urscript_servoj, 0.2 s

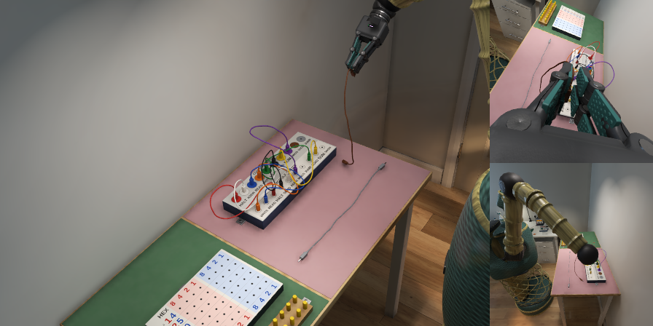R joints 162 11 -45 104 50 -92 39, 582 -479 368, 23 78 -58, 97 -23 8, 10. Torso joints 521. Base. Camera 189 974 1270, 37 -67 -65, -90 -42 -9
servoj([2.8253, 0.1877, -0.7844, 1.8119, 0.8723, -1.6137, 0.6797])
rq_move(232)
set_torso([0.521])
set_base([0.000, 0.000, 0.0000])

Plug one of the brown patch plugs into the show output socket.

servoj([2.7418, 0.2852, -0.7071, 1.7687, 0.9421, -1.6067, 0.6676])
rq_move(255)
set_base([0.000, 0.000, -0.0001])
